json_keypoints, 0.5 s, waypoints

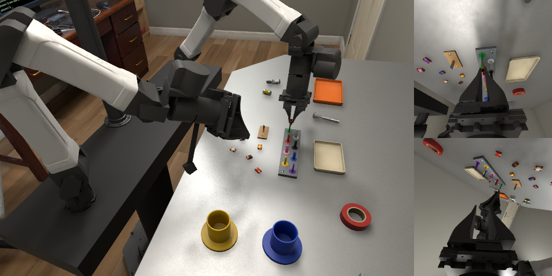R 388 -57 953, 66 61 -43, -74 60 -29, 28. L 486 156 863, 3 -32 -95, 100 7 0, 7. Camera 517 -544 1389, -31 68 -66, 93 36 -6
{"right": {"points": [307.9, -130.0, 1004.4, 405.5, -71.4, 959.5, 369.9, -42.4, 945.6]}, "left": {"points": [482.3, 194.5, 976.6, 499.1, 156.8, 863.1, 472.1, 154.8, 863.0]}}

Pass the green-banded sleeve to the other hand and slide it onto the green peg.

{"right": {"points": [308.0, -129.6, 1004.5, 405.5, -71.0, 959.5, 369.8, -42.0, 945.5]}, "left": {"points": [479.5, 195.3, 972.6, 494.0, 157.4, 859.1, 471.5, 155.8, 859.0]}}
